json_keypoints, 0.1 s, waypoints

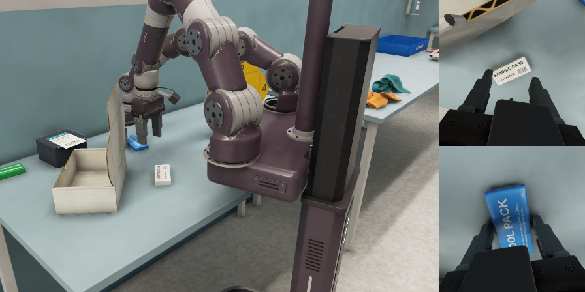R 583 -109 16, 0 0 -100, -43 -90 0, 67. L 397 45 133, 0 0 -100, -6 -100 0, 60. Base. Camera -258 925 601, 39 -82 -42, -90 -44 3
{"right": {"points": [582.4, -109.3, 135.8, 601.5, -70.3, 15.8, 564.3, -148.6, 15.7]}, "left": {"points": [397.0, 45.4, 252.7, 394.6, 5.1, 132.8, 399.3, 85.2, 132.6]}, "base": [0.0, 0.0, 0.000]}

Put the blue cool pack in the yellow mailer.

{"right": {"points": [582.3, -110.6, 135.9, 599.1, -76.8, 16.1, 566.6, -143.5, 15.7]}, "left": {"points": [396.9, 44.9, 252.7, 394.5, 4.6, 132.8, 399.3, 84.7, 132.6]}, "base": [-0.3, -0.4, 0.000]}
